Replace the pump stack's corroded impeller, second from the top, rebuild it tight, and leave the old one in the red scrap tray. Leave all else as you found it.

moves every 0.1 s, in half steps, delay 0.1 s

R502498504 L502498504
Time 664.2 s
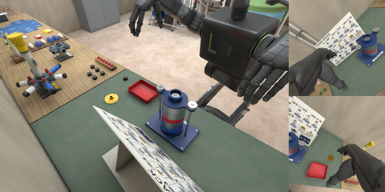C544 R502558405500600500416500446096t515488623i521606624m504606625r487607622l472604602e504539490 L570567326500600500584500554096t515512623i521394624m504394625r487393622l472396602e653560317

hold
Li501500500r500511501l500502501
Li502500500m501500500r500542494l502524507
Li502500500m502500500r502563467l506554496
Lr503551448l507561468
Ll505539455
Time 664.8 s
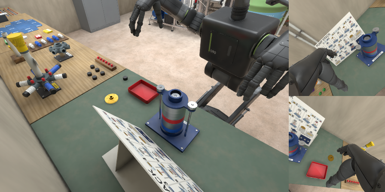C544 R502558405500600500416500446096t515488623i521606624m504606625r487607622l472604602e504539490 L570567327500600500584500554096t515512623i523395624m505394625r488449603l476437606e653560317

Ll501511465
Ll500499484
Lr500500495l500499494
Ll501500497
Ri501500500r500489501l500498501
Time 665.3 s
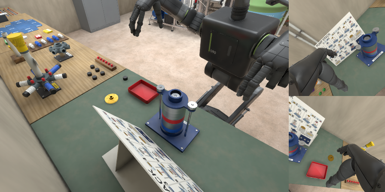C544 R502558405500600500416500446096t515488623i521606624m504606625r487607622l472604602e504539490 L570567326500600500584500554096t515512623i523394624m506394625r490460568l478461561e653560317

Ri502500500m501500500r500458494l502476507
Ri502500500m502500500r502437467l506446496
Rm502500500r503449447l507439468
Rr502476456l505461455
Rr501496479l501489465
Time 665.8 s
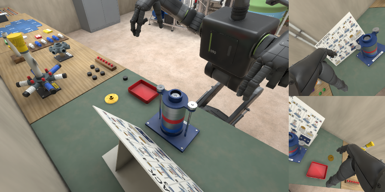C544 R502558405500600500416500446096t515488623i523606624m506606625r490540580l478541587e504539490 L570567327500600500584500554096t515512623i523394624m506394625r490460567l479461560e653560317

Rl500501484
Ri501498501r500501495 Li501502501
R500500500t500506501i500491501m500494500r500501496l501500497 L499498503t500494501i501509501m500506500
R501500497500498500500t500511501i500486501m500488500 L495498504t500489501i500514501m500512500
R503504490497494499500t500511501i500488500m500488500 L490500506t500489501i500512500m500512500
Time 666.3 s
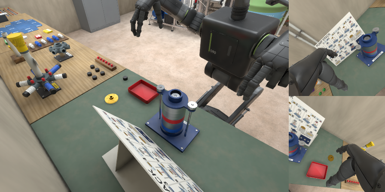C544 R502558405500600500416500446095t515491624i523599626m506603625r490540566l479539561e504539490 L569567326500600500584500554095t515509624i524401626m506397625r490460567l479461560e653560317

R503508481497492499500t500512500i500490500m500488500l500500499 L484502509503502501500t500488500i500510500m500512500
R506514472497488497500t500513500i500489500m500488500 L478506509t500487500i500511500m500512500
R507518465497486497500t500513500i500489500m500488500 L472508511503504503500t500487500i500512500m500512500
R510520455496482495500t500513500i500489500m500488500 L466510512503504503500t500487500i500511500m500512500
R509524449496480495500t500511500i500490500m500488500 L459512515506504504500t500489500i500506500m500512500
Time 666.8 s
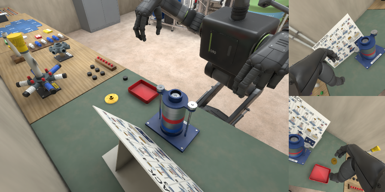C544 R503561398502600498421501439056t515511624i523581626m506583625r490540566l479539560e503541486 L564569328499600502585500552056t515489624i524420626m506417625r490460567l479461560e651559316

R510524446496478495500t500509500i500495500m500495500 L455514516506504504500t500491500i500505500m500505500
R509526447494478496500t500502500i500497500m500495500 L451514518506504504500t500498500i500504500m500505500
R509526447494478496500t500502500 L451514518506504504500t500498500
R510526446493478494500t501508499i500494499m500494499r500500499l500500499 L451514518506504504500t501491498i499506499m500507498r500499498l500500498
R510526446493478494500t500502500i500499500m500499500r500501500l501500500 L452514515506504504500t500498500i500501500m501501500r500499500l500500499
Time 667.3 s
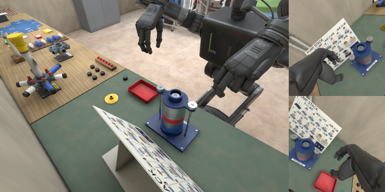C544 R506568384507600496434502425038t515520624i523573626m506573625r490540566l479539560e501546478 L552573332497600508587499549037t515480624i524427626m506427625r490460566l479461560e644558315

R510526446494478496500r500501500l501500500 L452514515506504504500
R510526444494478496500r500500501 L453514517506506504500l500500501e474494500
R510524446496480495500 L457514516504504505500i500499500m500499500
R508524451496482495500 L463512515504504505500
R509520458496482495500 L467512514504504505500
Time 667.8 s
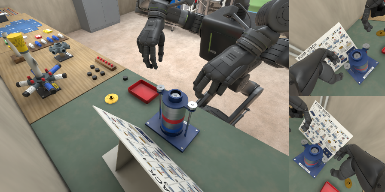C544 R508574370512599494449501414035t515522624i523572626m506572625r490540566l479539559e500552468 L541577335494599512589500546035t515478624i524428626m507428625r490459566l479461560e636557315

R506522463494484496500 L472516511
R505524470495488498500 L478520509503502501500
R504528479497492499500 L484524509
R504528488499494498500 L491522506
R502524495 L497518503501500502500
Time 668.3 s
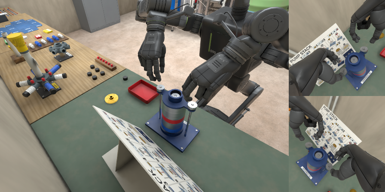C544 R510581361516599493458500409035t515522624i523572626m506572625r490540566l479539559e500557462 L535582337493599515590500544035t515478624i524428625m507428625r490459566l479461560e632558315

R502516499 L499510503
R501508502
L502500504
hold
hold
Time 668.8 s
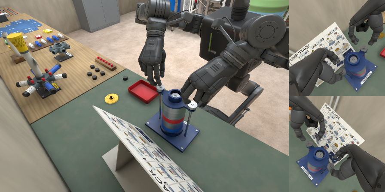C544 R510585360516598493459500409035t515522624i523572626m506572625r490540566l479539559e499560461 L534585337492598516590500544035t515478624i524428625m507428625r490459566l479461560e632560314

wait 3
R502496506 L500496504
R502494506 L500494506
hold
R500496504
hold
hold
R503508503 L503508503
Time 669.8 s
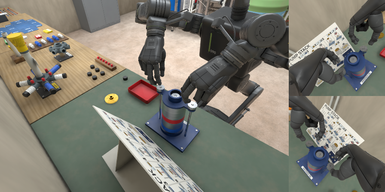C544 R510584361516598493459500409035t515522624i523572626m506572625r490540566l479539559e499560461 L534584337492598516590500544035t515478624i524428625m507428625r490459566l479461560e632560314

R505518502 L505518502
R505534502 L504534500
R501542502 L503542501
R501542502 L501542502
R501530502e496510506 L500530504
